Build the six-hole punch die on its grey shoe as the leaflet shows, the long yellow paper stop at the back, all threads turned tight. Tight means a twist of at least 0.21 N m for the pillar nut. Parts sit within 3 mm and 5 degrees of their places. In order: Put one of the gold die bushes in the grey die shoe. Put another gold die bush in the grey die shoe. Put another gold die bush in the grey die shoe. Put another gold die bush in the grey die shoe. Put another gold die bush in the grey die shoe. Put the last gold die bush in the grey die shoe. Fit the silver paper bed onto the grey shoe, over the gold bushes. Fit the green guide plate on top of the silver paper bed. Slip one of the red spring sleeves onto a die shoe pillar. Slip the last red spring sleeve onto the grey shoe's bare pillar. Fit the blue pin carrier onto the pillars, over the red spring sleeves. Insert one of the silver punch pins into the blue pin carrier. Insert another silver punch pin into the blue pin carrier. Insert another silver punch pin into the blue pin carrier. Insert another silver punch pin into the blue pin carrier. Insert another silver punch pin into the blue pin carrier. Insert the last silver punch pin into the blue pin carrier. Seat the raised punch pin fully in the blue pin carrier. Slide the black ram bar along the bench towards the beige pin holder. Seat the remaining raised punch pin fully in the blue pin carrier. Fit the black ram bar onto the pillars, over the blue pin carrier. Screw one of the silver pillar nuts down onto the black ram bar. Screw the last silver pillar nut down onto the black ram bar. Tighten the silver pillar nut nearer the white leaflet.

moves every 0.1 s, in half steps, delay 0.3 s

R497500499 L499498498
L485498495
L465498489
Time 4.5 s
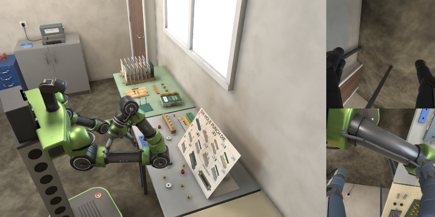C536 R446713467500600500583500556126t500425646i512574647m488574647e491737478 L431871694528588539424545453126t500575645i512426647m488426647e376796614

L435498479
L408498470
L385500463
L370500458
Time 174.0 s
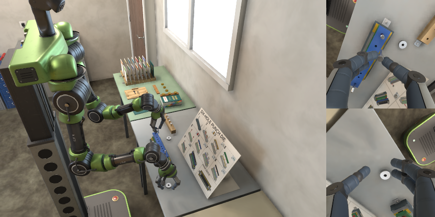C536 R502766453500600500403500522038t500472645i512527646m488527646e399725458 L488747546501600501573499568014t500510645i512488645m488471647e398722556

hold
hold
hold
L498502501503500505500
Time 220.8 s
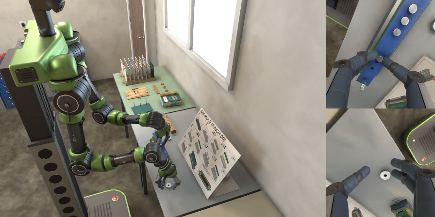C536 R502766453500600500403500522038t500472645i512527646m488527646e399725458 L494760523492600501571505570015t500510645i512487645m488470647e409717546

L497500495512500500500
L500500496510500505500
L503500498505500511500
L504500502498500513500
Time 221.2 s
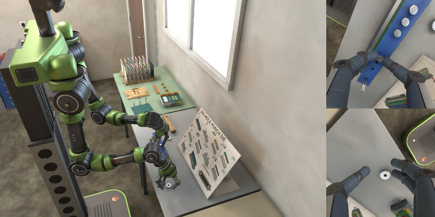C536 R502766453500600500403500522038t500472645i512527646m488527646e399725458 L494760523496600502571501570015t500510645i512487645m488470647e406718547

L503498505490500511500
L500498507486500504500
L495498508485500495500
L492498505490498487500
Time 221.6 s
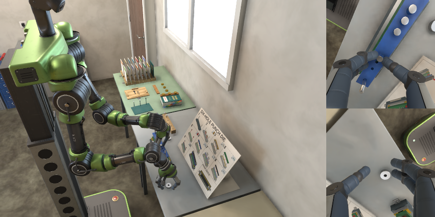C536 R502766453500600500403500522038t500472645i512527646m488527646e399725458 L494760523491599505571503570015t500510645i512487645m488470647e409717545

L489498502497498483500
L490498499507500484500
L494498494514500489500
L499500494519500500500
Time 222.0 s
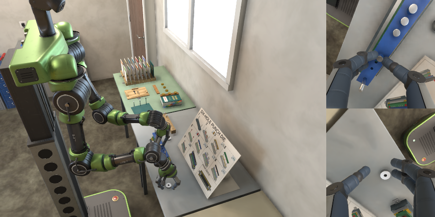C536 R502766453500600500403500522038t500472645i512527646m488527646e399725458 L494760523493600498571507570015t500510645i512487645m488470647e408718547

L503500493518500510500
L505500497509500518500
L506500501498500520500
L500500504491500508500
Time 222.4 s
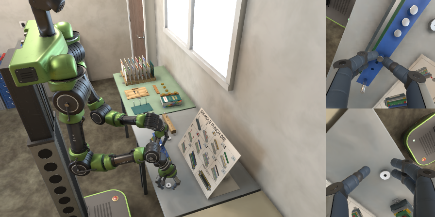C536 R502766453500600500403500522038t500472645i512527646m488527646e399725458 L494760523498600505571498570015t500511645i512487645m488470647e406718547

L496500505488500496500
L493500504492500491500
hold
hold
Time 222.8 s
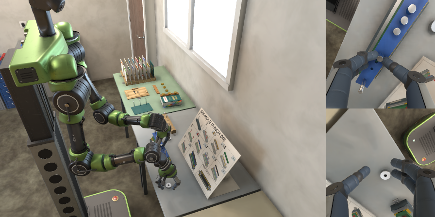C536 R502766453500600500403500522038t500472645i512527646m488527646e399725458 L494760523490599505571504570015t500510645i512487645m488470647e411716545

hold
hold
L497502502t500501500i500502499m500499500
Lt500501500i500501500m500499500
Lt500502500i500498500m500498500
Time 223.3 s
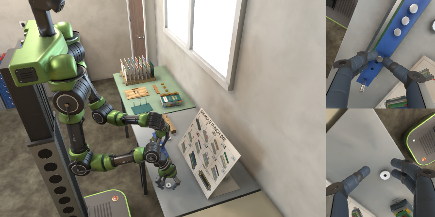C536 R502766453500600500403500522038t500472645i512527646m488527646e399725458 L494760523493600502571503570014t500510645i512487645m488470647e408717546

L498498501t500502500i500497500m500497500
L498482501t500504500i500495500m500496500
L498464504t500512500i500490501m500492500
L498456520499502498500t500515500i500489501m500494500
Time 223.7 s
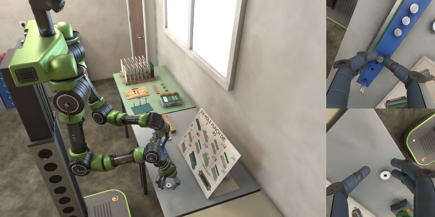C536 R502766453500600500403500522038t500472645i512527646m488527646e399725458 L494761523493600502571503570017t500512645i512487645m488469647e408717546

L501460539t500512500i500491501m500498500
L503470573499504498500m500502500
L506476605499506498500m500505500
L508484627498508497500m500507500
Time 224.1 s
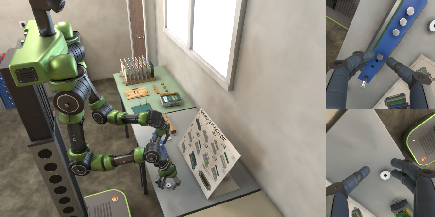C536 R502766453500600500403500522038t500472645i512527646m488527646e399725458 L494757523493600502571503570033t500522645i512479646m488463647e408717546

L508490641498508497500i500499500m500507500
L508496646500508496500m500507500
L507500648500508496500
L509504647500508496500
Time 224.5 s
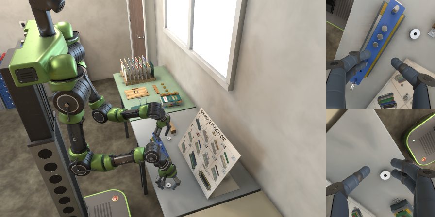C536 R502766453500600500403500522038t500472645i512527646m488527646e399725458 L495753537494600501573503568041t500528645i512474646m488466647e406719552

L509508647500508496500
L508512646501508497500
L508514646501508497500
L508518646501508497500
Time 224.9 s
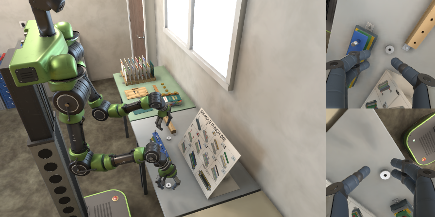C536 R502766453500600500403500522038t500472645i512527646m488527646e399725458 L498753564496600500577503564038t500528645i512473646m488473647e403721561

L510524645500508496500
L507530637500508496500
L506536623500508496500
L504540594
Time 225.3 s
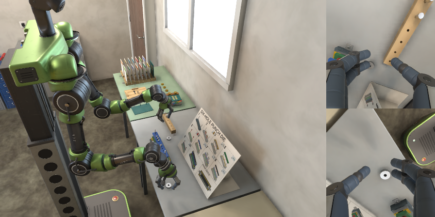C536 R502766453500600500403500522038t500472645i512527646m488527646e399725458 L499755584497600500579502561038t500528645i512473646m488473647e404720565

L502538564501504497500
L501528535
hold
hold
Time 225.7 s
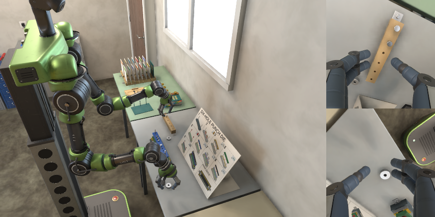C536 R502766453500600500403500522038t500472645i512527646m488527646e399725458 L501760605499600499582501557038t500528645i512473646m488473647e405719571

hold
hold
hold
hold
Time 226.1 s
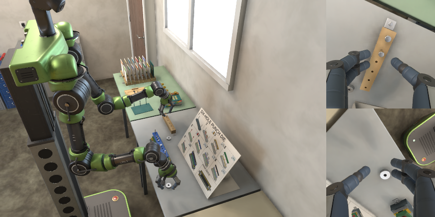C536 R502766453500600500403500522038t500472645i512527646m488527646e399725458 L502764609500600500583500556038t500528645i512473646m488473647e406719573

L498500497
hold
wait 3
L498508501t500495500i500505500m500505500
L498516501
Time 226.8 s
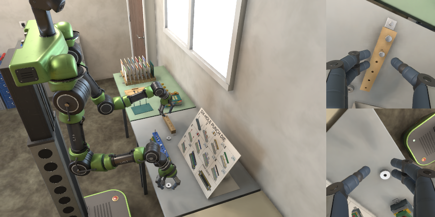C536 R502766453500600500403500522038t500472645i512527646m488527646e399725458 L502764609500600500583500556038t500528645i512473646m488473647e405719572

L498522501t500495500m500505500
L498520501t500495500i500505500m500505500
L497518499t500497499i500502499m500502499
L497512499t500498500i500503500m500503500
Lt500497500
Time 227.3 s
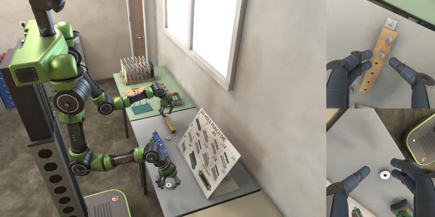C536 R502766453500600500403500522038t500472645i512527646m488527646e399725458 L502766609500600500583500556029t500524645i512478646m488477647e405719572

L500502500t500500501
Lt500497500i500501500m500502500
L500500500500502500500t500501500m500500501
Lm500499500
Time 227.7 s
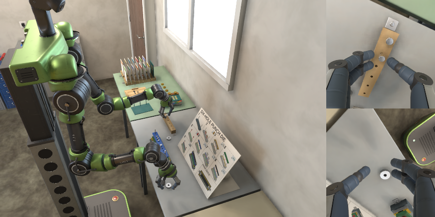C536 R502766453500600500403500522038t500472645i512527646m488527646e399725458 L502769609500600500583500556023t500520645i512481646m488480646e405719572

L497498499m500499500
hold
Lt500498501i500504499m500498500
Lt500498501
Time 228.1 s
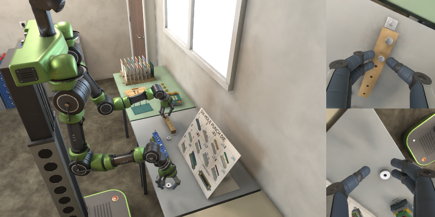C536 R502766453500600500403500522038t500472645i512527646m488527646e399725458 L502769609500600500583500556021t500520645i512481646m488481647e405719572

Li500504499
Lt500498500i500503499m500498499
Lt500497500i500503499
Li500503499m500498500
Lt500497500i500503499m500497500
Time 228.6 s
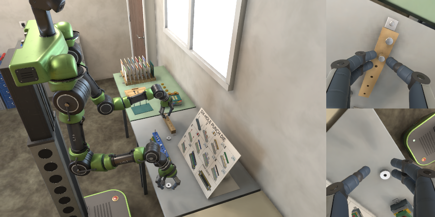C536 R502766453500600500403500522038t500472645i512527646m488527646e399725458 L502769609500600500583500556019t500518646i512486645m488479646e405719572

Lt500497500m500496501
Lt500497500i500503500
Lt500496499m500497500
Lm500497500
Lt500495499i500503499
Lt500495499m500497500
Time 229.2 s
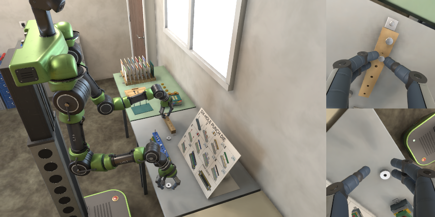C536 R502766453500600500403500522038t500472645i512527646m488527646e399725458 L502769609500600500583500556015t500514646i512489644m488475647e405719572

Lt500495498m500497500
L497496499m500497500
L497478499m500497500
L497458499m500497500
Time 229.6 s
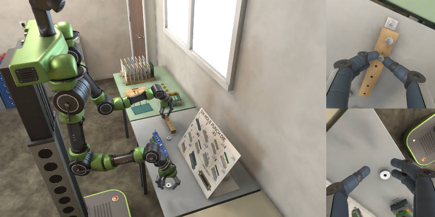C536 R502766453500600500403500522038t500472645i512527646m488527646e399725458 L502769609500600500583500556014t500511646i512489645m488472647e405719572

L499442498
L497436492
L498438473500498500500
L495442451500496500500
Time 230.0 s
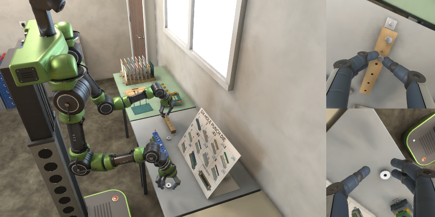C536 R502766453500600500403500522038t500472645i512527646m488527646e399725458 L502765609500600500583500556015t500511645i512488645m488469647e405719572

L494446419500494500500
L490452393500492500500
L490458374500492500500
L489464365500492500500
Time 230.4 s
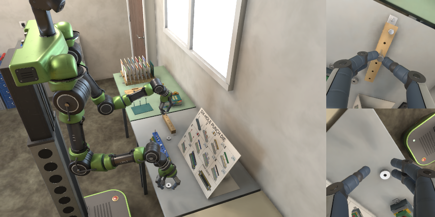C536 R502766453500600500403500522038t500472645i512527646m488527646e399725458 L501756604500600500582500557016t500511645i512488645m488468647e406719572

L489470361500492500500
L489476361500492500500
L489480361500492500500
L489482361498492501500
